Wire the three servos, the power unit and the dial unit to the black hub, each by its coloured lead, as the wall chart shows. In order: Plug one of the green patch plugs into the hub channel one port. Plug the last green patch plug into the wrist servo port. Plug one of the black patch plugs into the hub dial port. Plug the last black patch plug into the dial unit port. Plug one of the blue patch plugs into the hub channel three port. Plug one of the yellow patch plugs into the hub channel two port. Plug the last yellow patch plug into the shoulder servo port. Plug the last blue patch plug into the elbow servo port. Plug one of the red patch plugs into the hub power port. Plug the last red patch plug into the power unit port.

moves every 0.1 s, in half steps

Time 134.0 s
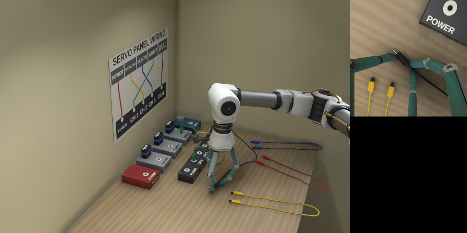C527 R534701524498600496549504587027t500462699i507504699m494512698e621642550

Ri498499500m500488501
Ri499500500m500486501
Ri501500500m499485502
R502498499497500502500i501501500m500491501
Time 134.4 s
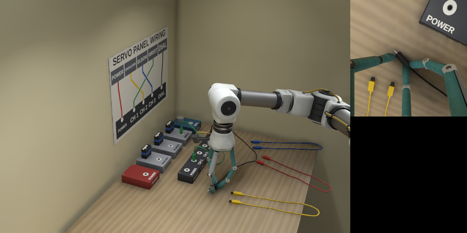C527 R534701524498600496549504587023t500462699i507504699m495494700e621642550

R503496500484500509500m499501501
R504494502472502516500m498511501
R506492505464502522500m500511499
R508492507460504524500m500511499
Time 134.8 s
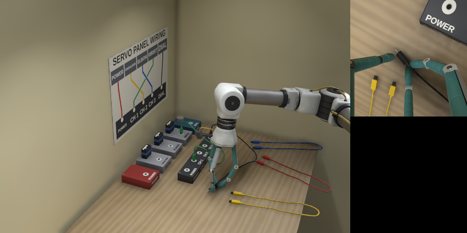C527 R534701524492598485549518586022t500462699i507505699m495503700e628640550

R508494507460504524500m499507499
R508496507460506524500i500499500m499500500
R508498507460506527500m499496500
R508498507460506527500m500495501
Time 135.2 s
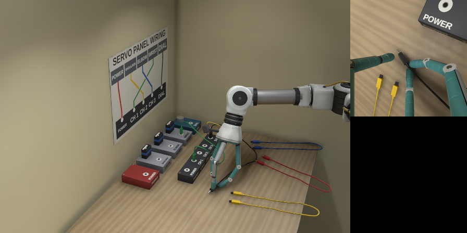C527 R534700524477589462546545577024t500462699i508504699m494505699e640635550

R506500508460508527500i500500501
R506502508460508527500
R506504508460508527500
R508504507462508526500
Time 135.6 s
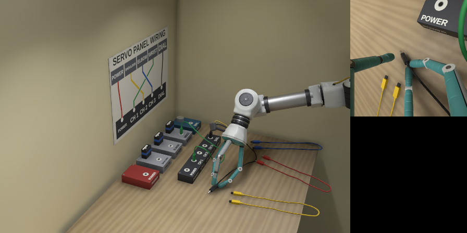C527 R534699524463574444541567562023t500462699i508504700m494503700e648629549

R506504508462508526500
R505504506465506523500
R504502505475504516500
hold
